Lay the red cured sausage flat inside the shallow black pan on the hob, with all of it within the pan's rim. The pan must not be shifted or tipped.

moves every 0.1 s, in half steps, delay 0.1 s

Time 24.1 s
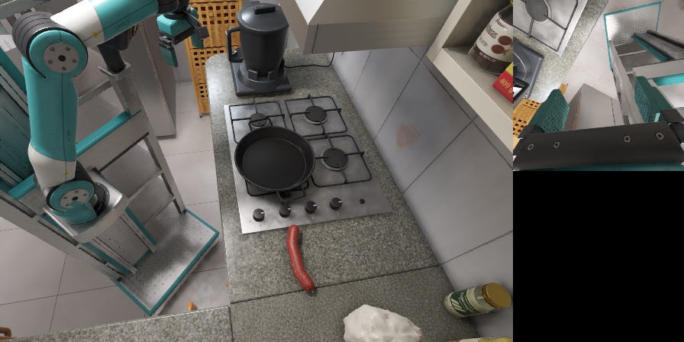C555 R454613428500600500442500419094e409572369

hold
R504502499
R519508495500504500500
R549520488500510502500
R579532477503514504500
R609546461503520504500e552522498
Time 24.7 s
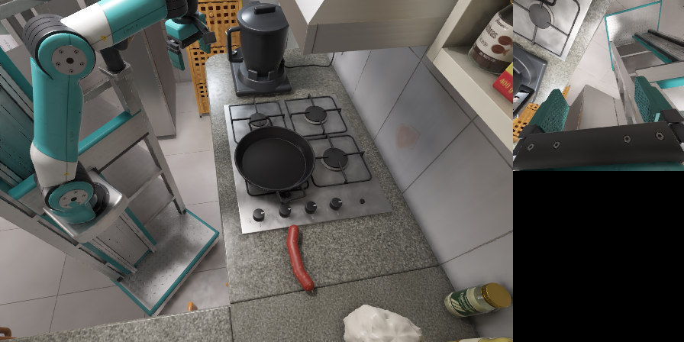C555 R463617425499600501437500422094e414575370

R636558440505526503500e566530492
R653570415505528503500e582540483
R666582385504532501500e593550471
R667592354502536500500
R661600325502536498500
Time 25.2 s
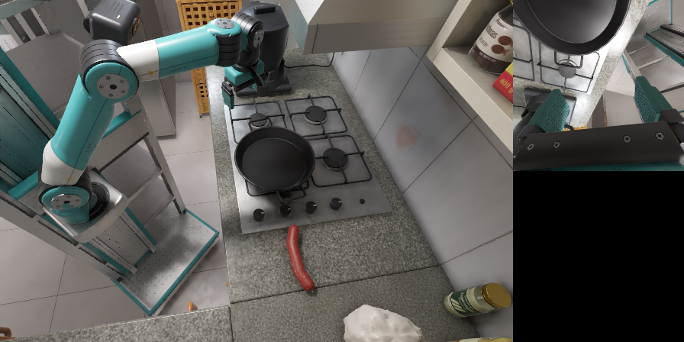C555 R499635403496600505420500440094e431583366

R645606299499536496500
R619608281497536496500
R587604282495534497500
R560598288493530497500
R534588306493526497500
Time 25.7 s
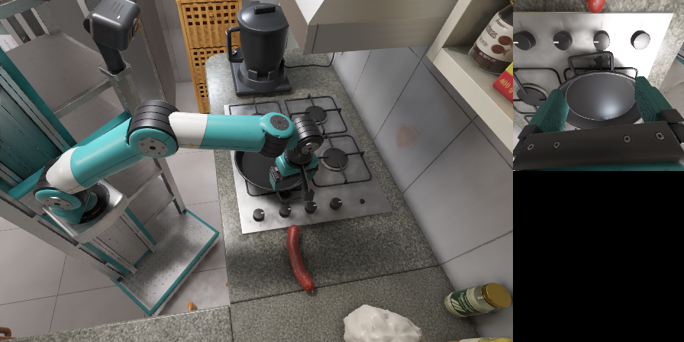C555 R532666343499600504404500471094e455605341

R516574333493522497500
R503556376494516499500
R499538417496510499500
R500518460496506499500
hold
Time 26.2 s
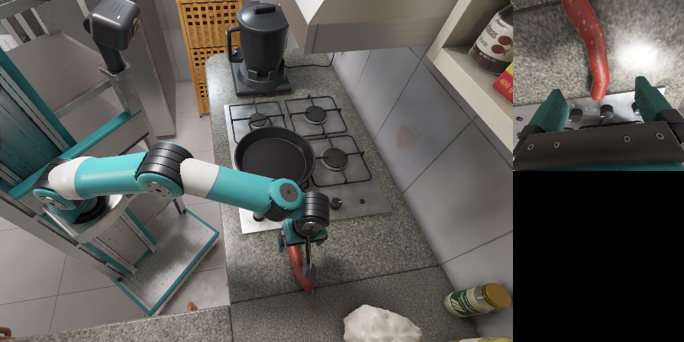C555 R534679314500600501401500483094e459613329

hold
R498498500500500500500
hold
R499516494500500500485
R500548488
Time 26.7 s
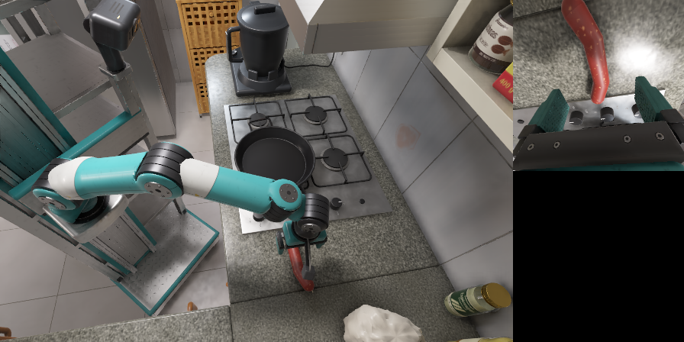C555 R534679314500600500401500484094e459613329

R499568484500500500486
R500570486
R498560490
R499546496
R500528500
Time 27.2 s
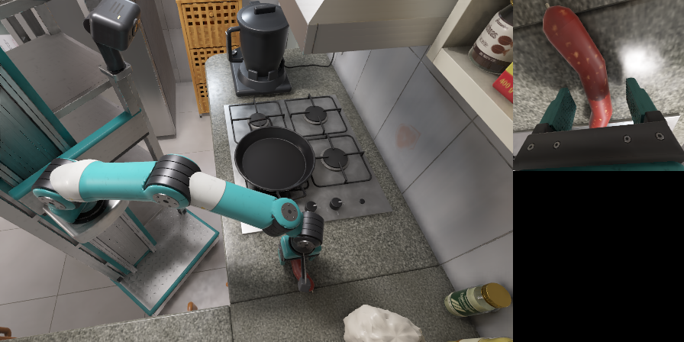C555 R533697310500600500401500484071e461621326

hold
hold
R500500500500500500460
R500500500500500500460
R500500500500500500460
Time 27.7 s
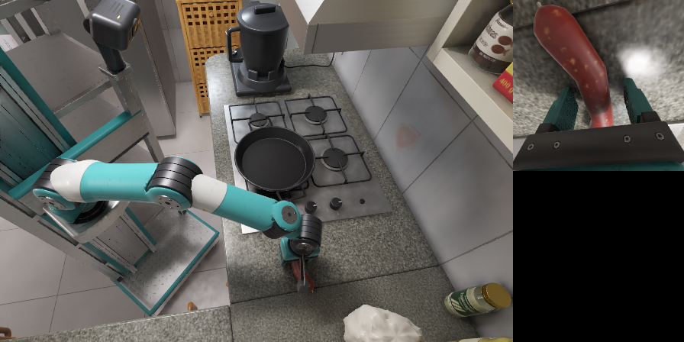C555 R533698310500600500401500484044e462622326

R500498500500500500460
R500500500500500500490
R500500500500500500490
R500500500500500500490
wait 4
R500474500
R500446502
R499418506
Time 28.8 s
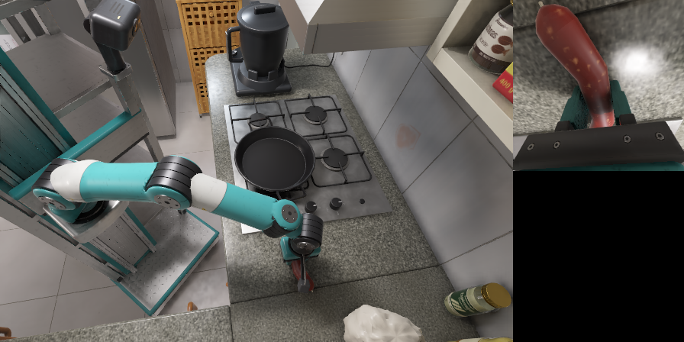C555 R533695310500600500401500484033e461621326

R498404512
R494400529
R492412550
R487438573
R484460592
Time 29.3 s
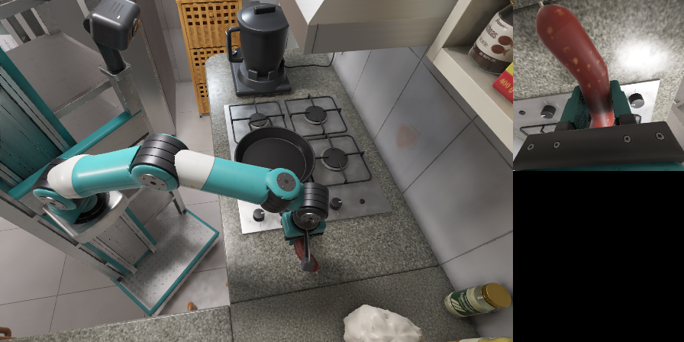C555 R532670321500600500401500484033e455606333

R483478600
R482488602
R482496604
R482500604
R482504604
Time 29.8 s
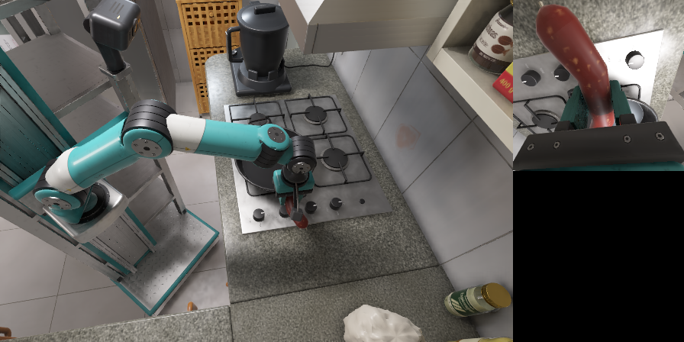C555 R527668348500600500401500484033e451599346

R482506604
R482508602
R482510604
R482512602
R483516600
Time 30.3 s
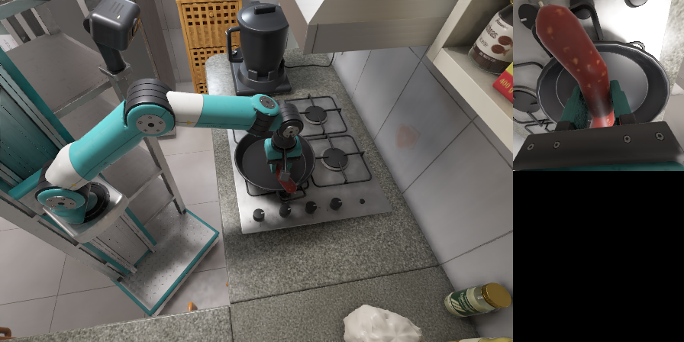C555 R522670373500600500401500484033e449598357

R484516581
R490516562
R493508533
hold
R500498500
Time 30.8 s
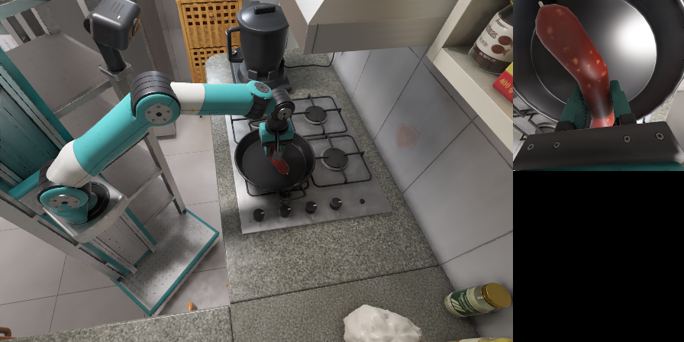C555 R519674390500600500401500484033e449600366

hold
R500504500
R500528500
R500552500
R498558500
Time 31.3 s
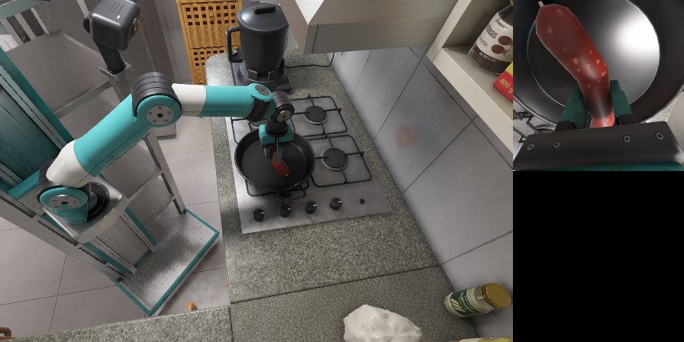C555 R520679390500600500401500484033e450602367

R498550500
R500534500
R500522500
R500510500
hold
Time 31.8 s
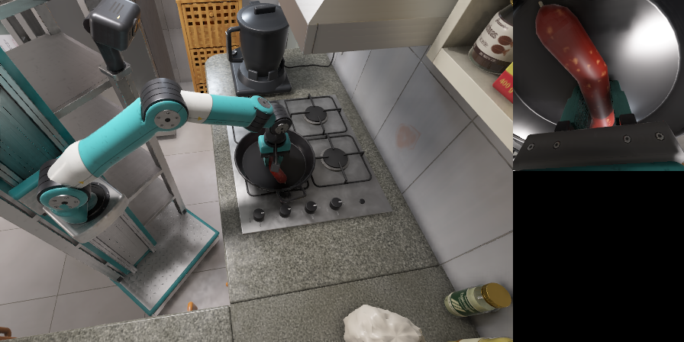C555 R519688390500600500401500484033e452605368

hold
R500504500500500500522
hold
hold
hold
R500484498
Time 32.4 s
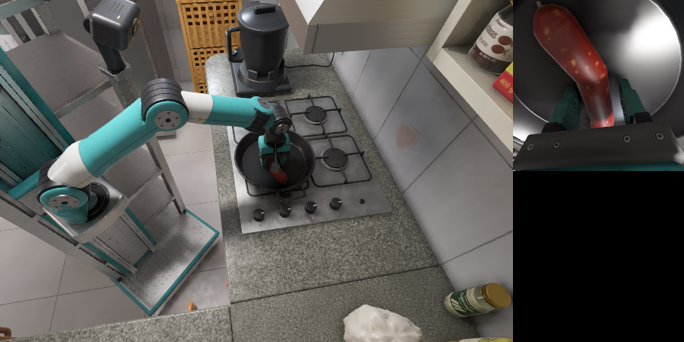C555 R519688390500600500401500484055e452606368

R498456498
R494428499500500500519
R488410498
R479400493500500500538
R472400490
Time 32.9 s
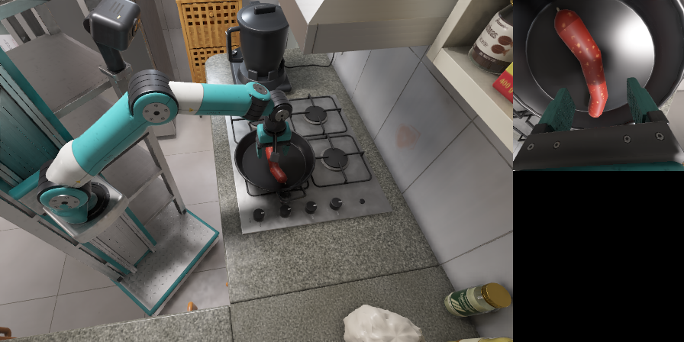C555 R517669389500600500401500484094e446596366

R464408488
R459422486
R466444489
R485474494
hold
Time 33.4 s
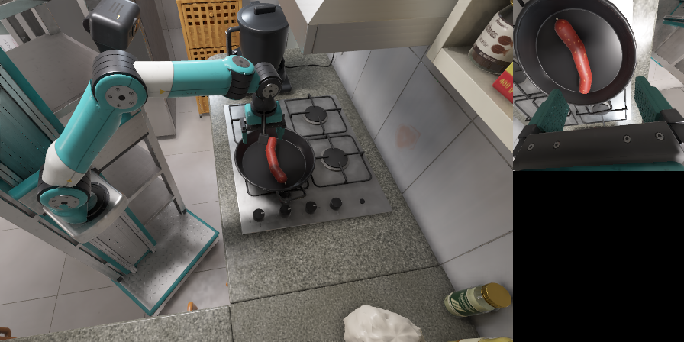C555 R509652386500600500401500484094e436586362

R500502500
hold
hold
hold
hold
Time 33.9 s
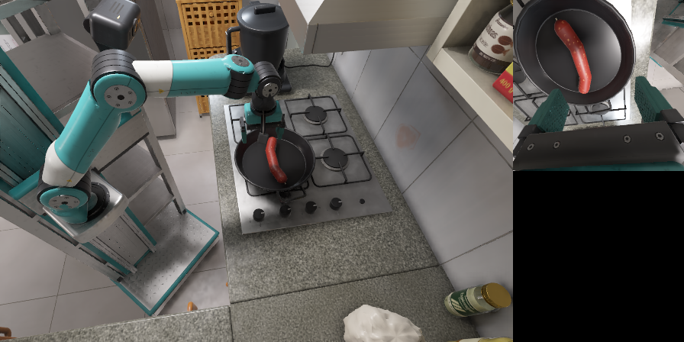C555 R509652386500600500401500484094e436586362

hold
hold
hold
hold
hold
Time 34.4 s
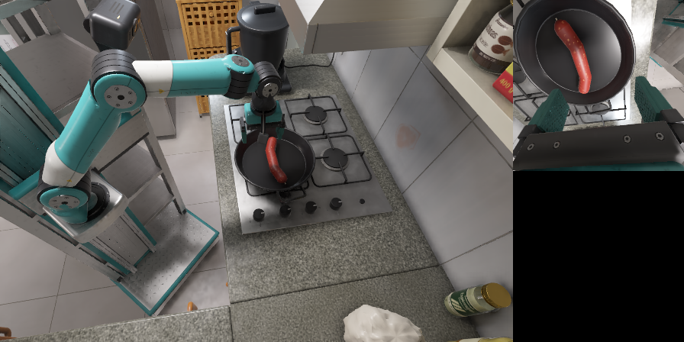C555 R509652386500600500401500484094e436586362

done
